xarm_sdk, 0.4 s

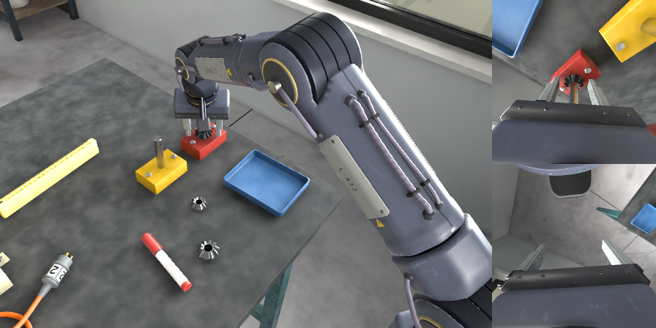R 377 14 1220, 0 0 -100, 0 100 0, 110. L 529 592 899, 26 3 -97, -11 99 0, 56. Camera -162 474 1506, 70 1 -71, 8 -100 6
right.set_servo_cartesian([377.0, 14.2, 1220.3, -179.9, -0.1, 179.9])
right.set_gripper_position(850)
left.set_servo_cartesian([528.7, 591.5, 898.6, 180.0, 14.9, -173.8])
left.set_gripper_position(432)

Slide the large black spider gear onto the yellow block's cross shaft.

right.set_servo_cartesian([377.1, 14.1, 1220.3, -180.0, -0.1, 179.9])
left.set_servo_cartesian([529.0, 592.3, 896.7, 180.0, 14.9, -173.8])
left.set_gripper_position(185)
